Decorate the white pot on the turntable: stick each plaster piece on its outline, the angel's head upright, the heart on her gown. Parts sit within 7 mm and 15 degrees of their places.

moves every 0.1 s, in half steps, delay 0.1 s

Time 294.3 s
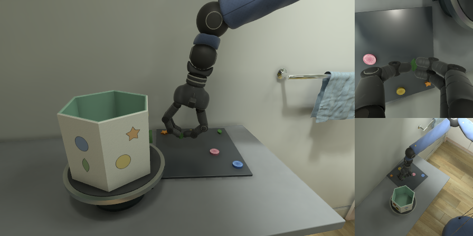C525 R507583400474597497405475517007t500483659i515513660m485513660e619447380

R505474439483520554500
R505474434479522558500
R503470429474522563500
R501470428471520566500e632582445
R497472433470518563500e604576448
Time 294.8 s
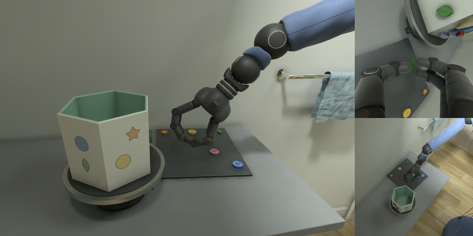C525 R507576384431572491432440541007t500483659i515513660m485513660e658461372

R493474436471516561500e576580451
R490476439470512559500
R491480437470510557500
R488480433471508555500
R487478431470506552500
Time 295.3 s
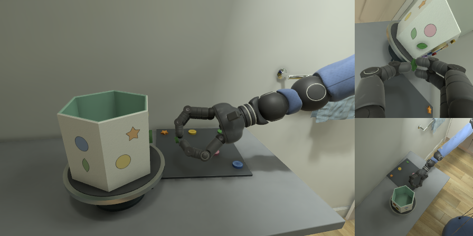C525 R504568367405527488471430565007t500483659i515513660m485513660e676480361

R484478432478502540500e492578474
R480480436485500528500e487554485
R479484458
R481494479
Rt500506497i500497499
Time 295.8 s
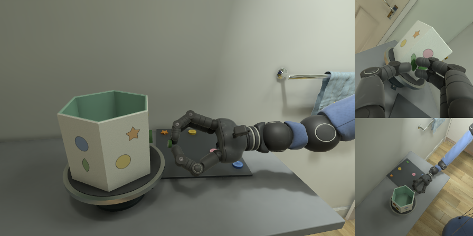C525 R500563354401501487490435575007t500483659i515513660m485513660e675496355

R497498497499500502500
hold
hold
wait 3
R497500497
hold
